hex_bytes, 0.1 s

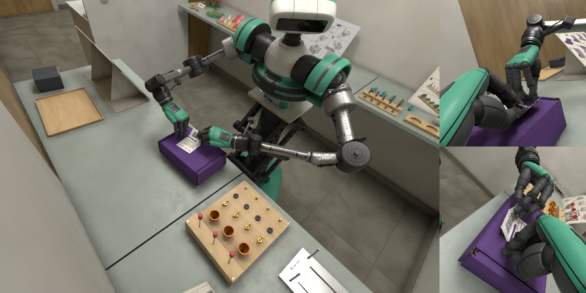R -88 671 697, 11 99 -11, 78 -15 -61, 0, tips 14 48 118, 25 48 125, 3 48 124, -12 51 122, -28 53 109. L -5 649 656, -65 65 40, 74 66 13, 0, tips 14 -40 124, 24 -48 125, 6 -52 125, -10 -43 56, -22 -42 51. Base. Camera 1574, 8 73 68, 99 -11 0

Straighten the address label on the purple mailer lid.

800800800800800800FFF8008008008008008008008008008008008008008008007EB7EE7F38198367D1FFF800800800800800800800800800800800800800800800800800800
